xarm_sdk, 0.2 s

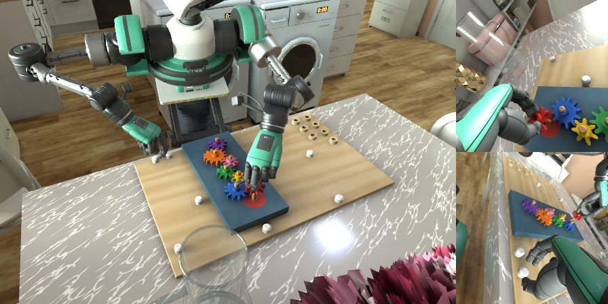R 398 -194 821, 0 0 -100, 42 91 0, 28, tips 15 25 124, 24 68 125, 6 69 125, -10 40 66, -22 39 59. L 652 48 876, 0 0 -100, -78 62 0, 14, tips 15 -32 124, 24 -61 125, 6 -60 125, -10 -42 56, -22 -42 51. Base. Camera 1172 -166 1447, -74 20 -65, 27 96 0
right.set_servo_cartesian([397.6, -194.0, 820.6, -179.8, -0.2, 154.9])
right.set_gripper_position(250)
right.move_thumb(14.5, 25.2, 124.0)
right.move_index(23.8, 68.1, 125.3)
right.move_middle(6.0, 68.6, 125.0)
right.move_ring(-10.0, 40.0, 66.0)
right.move_little(-21.6, 39.2, 59.2)
left.set_servo_cartesian([651.9, 48.4, 875.7, -179.9, 0.3, -128.4])
left.set_gripper_position(122)
left.move_thumb(15.2, -31.8, 123.7)
left.move_index(23.7, -61.0, 124.9)
left.move_middle(6.4, -60.1, 125.3)
left.move_ring(-10.0, -42.1, 56.1)
left.move_little(-22.1, -42.3, 50.8)
base.move(0.0, 0.0, 0.0)

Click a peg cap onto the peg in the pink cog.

right.set_servo_cartesian([397.4, -193.9, 807.8, -179.8, -0.1, 155.0])
right.set_gripper_position(251)
right.move_thumb(14.5, 25.1, 123.9)
right.move_middle(6.0, 69.0, 125.0)
right.move_ring(-10.0, 40.0, 65.7)
right.move_little(-21.3, 39.8, 58.8)
left.set_servo_cartesian([652.8, 48.2, 869.3, -179.4, 0.4, -129.4])
left.set_gripper_position(0)
left.move_thumb(16.1, -43.3, 120.1)
left.move_index(22.6, -55.3, 123.2)
left.move_middle(6.2, -54.4, 123.0)
left.move_ring(-10.5, -41.5, 56.8)
left.move_little(-21.7, -42.3, 50.7)
base.move(0.0, 0.1, 0.0)
